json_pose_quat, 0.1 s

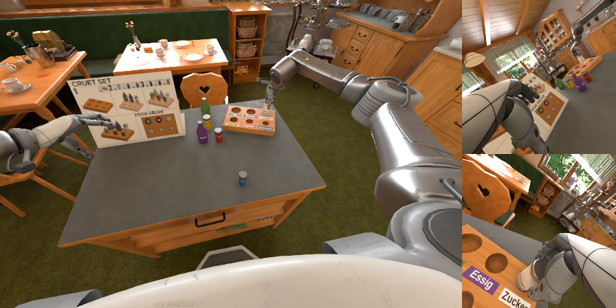R 807 -329 909, 0 0 -100, 95 -33 0, 54, tips 13 16 134, 25 85 135, 7 86 136, -11 86 131. L 555 360 1004, 35 -24 -90, -75 51 -43, 104, tips 9 10 133, 25 -113 134, 6 -113 135, -11 -113 131. Base. Camera 130 -12 1385, 61 -10 -79, -17 -99 0
{"right": {"position": [0.807, -0.329, 0.909], "rotation": [0.001, -0.814, -0.581, 0.000], "gripper": 0.054, "thumb": [0.013, 0.016, 0.134], "index": [0.025, 0.085, 0.135], "middle": [0.007, 0.086, 0.136], "ring": [-0.011, 0.086, 0.131]}, "left": {"position": [0.555, 0.360, 1.004], "rotation": [0.102, -0.457, 0.862, -0.193], "gripper": 0.104, "thumb": [0.009, 0.010, 0.133], "index": [0.025, -0.113, 0.134], "middle": [0.006, -0.113, 0.135], "ring": [-0.011, -0.113, 0.131]}, "base": [0.000, 0.000, 0.000]}

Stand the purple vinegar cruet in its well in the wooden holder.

{"right": {"position": [0.806, -0.329, 0.927], "thumb": [0.013, 0.015, 0.134], "index": [0.025, 0.086, 0.135], "middle": [0.007, 0.086, 0.135], "ring": [-0.011, 0.085, 0.131]}, "left": {"thumb": [0.009, 0.011, 0.133], "index": [0.025, -0.114, 0.134], "ring": [-0.011, -0.114, 0.131]}}
